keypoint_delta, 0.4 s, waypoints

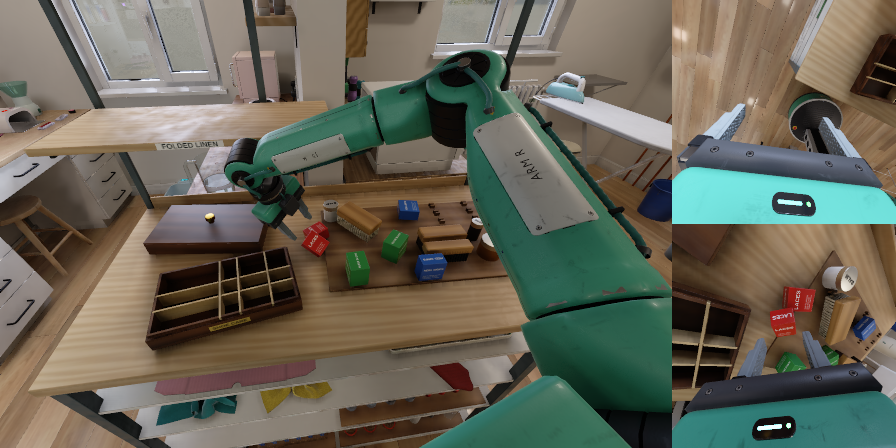R -88 429 521, 36 90 24, 53 -41 74, 54. L -580 278 168, 0 100 0, 92 0 38, 110. Base. Head -23 39. Camera 545, 0 63 77, 100 0 0

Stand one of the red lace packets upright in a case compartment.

R515565523499500502498500503 L500500500500500500500500500 B500500500
